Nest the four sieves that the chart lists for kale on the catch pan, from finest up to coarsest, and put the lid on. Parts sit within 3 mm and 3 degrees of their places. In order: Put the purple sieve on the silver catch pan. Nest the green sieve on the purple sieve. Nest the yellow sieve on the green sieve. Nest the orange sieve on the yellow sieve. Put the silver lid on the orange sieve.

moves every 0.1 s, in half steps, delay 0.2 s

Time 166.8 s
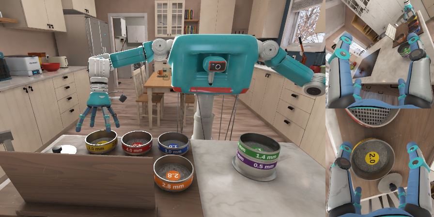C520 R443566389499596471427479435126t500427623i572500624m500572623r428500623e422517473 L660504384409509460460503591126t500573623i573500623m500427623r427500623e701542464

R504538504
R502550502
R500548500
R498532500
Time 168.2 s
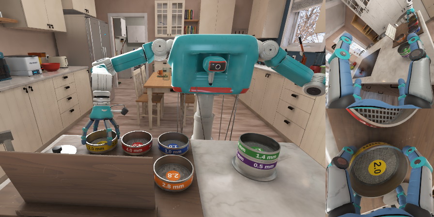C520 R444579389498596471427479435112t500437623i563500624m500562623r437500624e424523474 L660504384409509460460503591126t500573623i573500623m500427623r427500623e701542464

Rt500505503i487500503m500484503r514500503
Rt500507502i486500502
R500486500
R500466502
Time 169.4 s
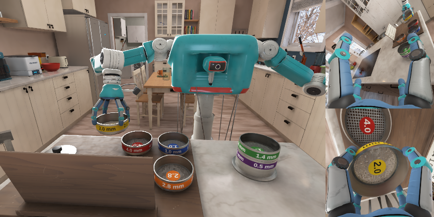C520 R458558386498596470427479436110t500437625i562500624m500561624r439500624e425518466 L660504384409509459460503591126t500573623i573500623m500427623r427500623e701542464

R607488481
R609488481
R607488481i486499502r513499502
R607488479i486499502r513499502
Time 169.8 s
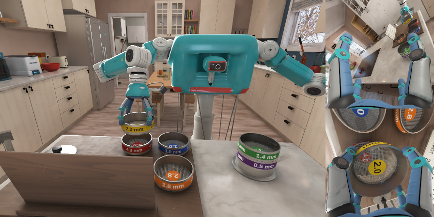C520 R482556381498595470427478436110t500437625i562500624m500561624r439500624e434523450 L660504384409509459460503591126t500573623i573500623m500427623r427500623e701542464

R607488479i486499502r513499502
R607488481i487499502r513499502
R609488481i487498502r513498501e579490440
R609486481i487498502r513498501e573468443
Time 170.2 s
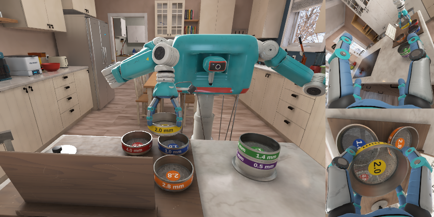C520 R508554376498595470426478436110t500437625i562500624m500561624r438500624e454525432 L660504384409509459460503591126t500573623i573500623m500427623r427500623e701542464

R605486481500500498500t500506501i486498502r513498501e576468449
R605488481i486498502r513498502e586482458
R605492481i486498502r513498502e594488464
R609492481i486498502r513498502e600484469
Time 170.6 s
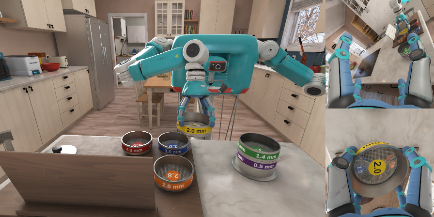C520 R529552372498596470426479436110t500437625i562500624m500561624r439500624e467520423 L660504384409509459460503591126t500573623i573500623m500427623r427500623e701542464

R607494481i487498502r513498502
R607496481i487498502r513498501
R603498481i486498502r513498501
R595498482i486498502r513498501
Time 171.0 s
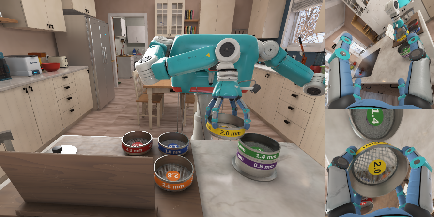C520 R552551367499596471426479436110t500437625i562500624m500561624r438500624e488517416 L660505384409509459460503591126t500573623i573500623m500427623r427500623e701542464

R579498486i486497502r513497502
R560498491i486497502r513497502
R538498494i486497502r513497502
R516498499i486497502r513497502
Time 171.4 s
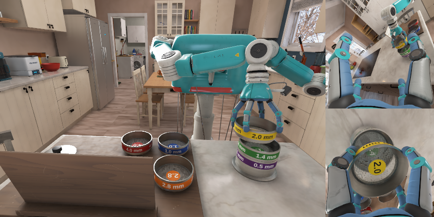C520 R572552363499596471426479436110t500437625i562500624m500561624r438500624e509513415 L660504384409509459460503591126t500573623i573500623m500427623r427500623e701542464

Ri486497502r513497502
R500496502i486497502r513497502
Ri486497502r513497501
Ri486497502r513497501
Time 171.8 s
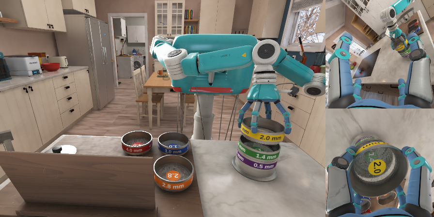C520 R575552362499595470426479436110t500437625i562500624m500561624r438500624e515511416 L660504384409509460460503591126t500573623i573500623m500427623r427500623e701542464

R502504504502500500500i486497502r513497501
R502516504504500500500i486497502r513497502
R504524504i486497502r513497502
R502522502i486497502m500487502r513497502
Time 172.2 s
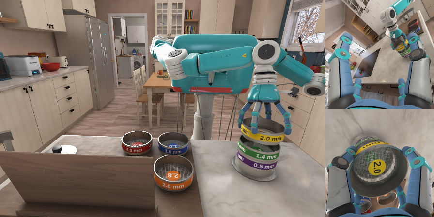C520 R575553363499596471426480435110t500437625i562500624m500561624r439500624e515511416 L660504384409509460460503591126t500573623i573500623m500427623r427500623e701542464

R500516502i486497502r514497502
R500512502i486497501r513497501
R500508502i486497501r513497501
Ri486497501r513497501
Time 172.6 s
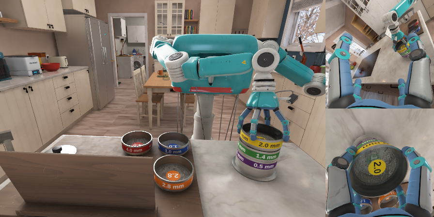C520 R576558363499596472427480435110t500437625i562500624m500561624r438500624e516514417 L660504384409509460460503591126t500573623i573500623m500427623r427500623e701542464

Ri486497502r513497502
Ri486496502r513496502
Ri486496502r513496502
Rt500503501i493498501m500494501r507498501
Rt500499500i499500500m500500501r500500499
Rt500498500i501500500m500501500r498500500
Rt500497500i503500500m500502500r497500500
Rt500496500i504500501m500503500r497500501
Rt500493499i507500500m500508500r494500500
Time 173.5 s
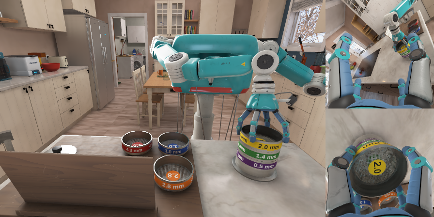C520 R576559363499596472427480435115t500434625i564500624m500563624r435500624e516515417 L660504384409509460460503591126t500573623i573500623m500427623r427500623e701542464

Rt500494499i506500500m500508500r494500500
Ri505500499m500506499r495500499
hold
R500492500
R500484502m500501500r499500500
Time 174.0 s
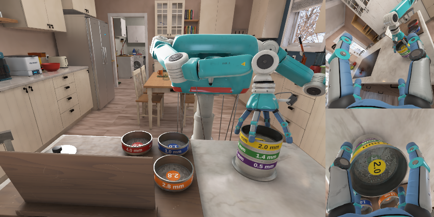C520 R576559363499596472426480435126t500428624i572500624m500571624r429500624e516515417 L660504384409509460460503591126t500573623i573500623m500427623r427500623e701542464

R500472502r499500500
R500460502
R494446500e494468492
R484438499500498500500e484466489
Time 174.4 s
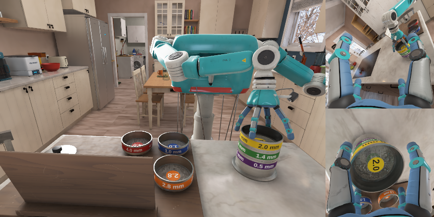C520 R576555363499596472426480435126t500427624i572500623m500573623r427500623e516513417 L660504384409509460460503591126t500573623i573500623m500427623r427500623e701542464

R458446492500494500500e460478488
R427468487500492500500e433496487
R405488482500490500500
R397498479500486500500
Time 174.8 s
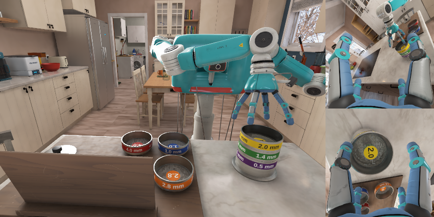C520 R567544361500596472429480433126t500427624i572500623m500573623r427500623e507508414 L660505384409509460460503591126t500573623i573500623m500427623r427500623e701542464

R401504479498486500500
R403514480498486500500
R405526482498486502500
R407536480498486500500
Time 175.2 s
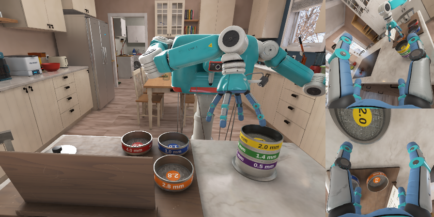C520 R545546356503596471436480426126t500427624i572500623m500573623r427500623e488512415 L660504384409509460460503591126t500573623i573500623m500427623r427500623e701542464

R411544480498486500500
R413552482498486500500e439524523
R419552484498486500500e445520524
R423548484498488500500
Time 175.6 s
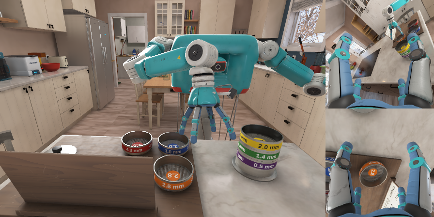C520 R525556351506595470445478420126t500427624i572500623m500573623r427500623e473517419 L660504384409509460460503591126t500573623i573500623m500427623r427500623e701542464

R433540487498492500500
R446528490
R464518492500498500500
R484506497
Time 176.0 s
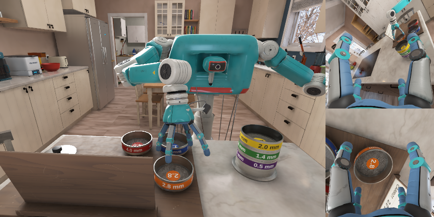C520 R512564349508595470450478416126t500427624i572500623m500573623r427500623e466520423 L660504384409509460460503591126t500573623i573500623m500427623r427500623e701542464

hold
hold
R500506500
R498520498498502500500
R498540498
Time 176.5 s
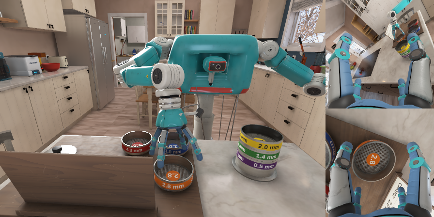C520 R509566348508595470451478416126t500427624i572500623m500573623r427500623e465521424 L660504384409509460460503591126t500573623i573500623m500427623r427500623e701542464

R498550500
R500544502
R500532502
R500514502
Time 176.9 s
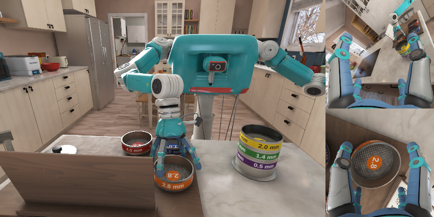C520 R508576347508595470450478416126t500427624i572500623m500573623r427500623e466526425 L660504384409509460460503591126t500573623i573500623m500427623r427500623e701542464

R500502502
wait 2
Rt500508500i492500500m500492500r508500500
Rt500512500i489500500m500488500r512500500
Ri489500499r511500499
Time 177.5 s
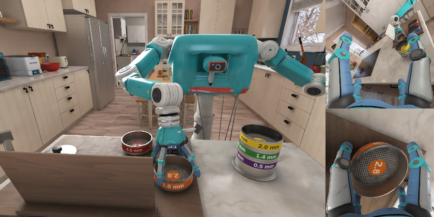C520 R508579347508595470450478416126t500429624i570500624m500571624r429500624e466527425 L660504384409509460460503591126t500573623i573500623m500427623r427500623e701542464

Rt500508499i491500499m500491499r509500499
Rt500500501i498500501m500499501r501500501
Rt500501502i493500503m500493503r507500503
Rt500506502i486500503m500487503r513500503
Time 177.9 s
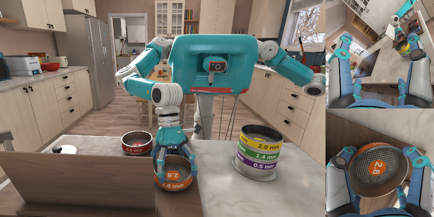C520 R508579347508595470450478416111t500438623i562500622m500562623r438500623e466527425 L660504384409509460460503591126t500573623i573500623m500427623r427500623e701542464

Rm500486502r514500502
R500488502
R500468502t500506501
R502440500
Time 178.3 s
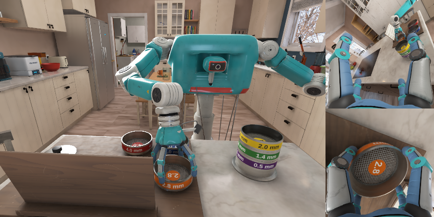C520 R508579347508595470450478416111t500437624i562500624m500561624r438500624e466527425 L660504384409509460460503591126t500573623i573500623m500427623r427500623e701542464

R504418502
R520410507e499458486
R543410512e511456480
R567422517e529466477
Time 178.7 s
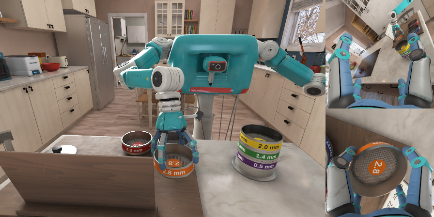C520 R509566347508595470450477417110t500437624i562500624m500561624r438500624e465523424 L660504384409509460460503591126t500573623i573500623m500427623r427500623e701542464

R587442522i487499502r513499502e543474476
R597454524i487499502r513499502
R601462525i487499502r513499502
R603468525i487499502r513499502
